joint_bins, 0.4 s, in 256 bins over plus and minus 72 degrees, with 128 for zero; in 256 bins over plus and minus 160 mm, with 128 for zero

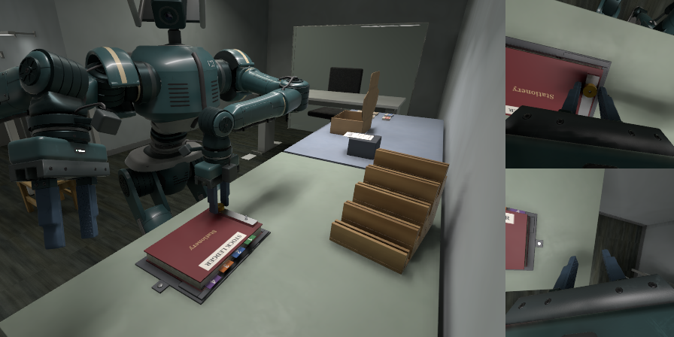R joints 60 79 -47 110 -112 89 -9, 467 -446 184, 40 -20 -90, 51 -77 39, 46. L joints 84 -6 -95 84 -95 85 -77, 369 -123 54, 0 0 -100, -20 98 0, 32. Torso joints 326. Base. Camera 849 -502 410, -64 66 -39, 72 70 1

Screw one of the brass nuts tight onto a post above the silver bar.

128 128 128 128 128 128 128 106 125 128 131 128 125 131 213 75 128 128 128 128
